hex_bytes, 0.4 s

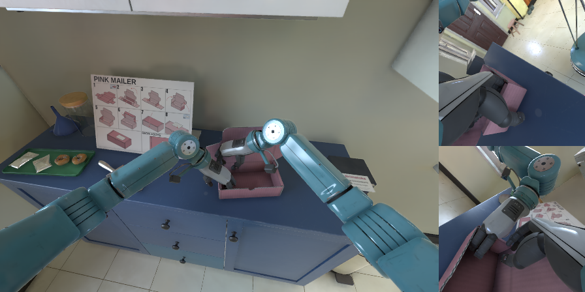R 30 478 401, -10 99 14, -96 -13 24, 20, tips 15 29 125, 21 65 126, 4 64 125. L -4 540 362, -3 98 21, -97 -8 24, 39, tips 16 -21 124, 21 -78 125, 4 -72 125. Base. Head 10 44. Camera 1361, 0 69 72, 100 0 0

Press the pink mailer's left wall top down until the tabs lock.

7C956A75E7FF875713A0D7FB7A38028018637F780185D7FE7D680279B7EB8A172B9FE7F57F28007F9854801800800800800800800800800
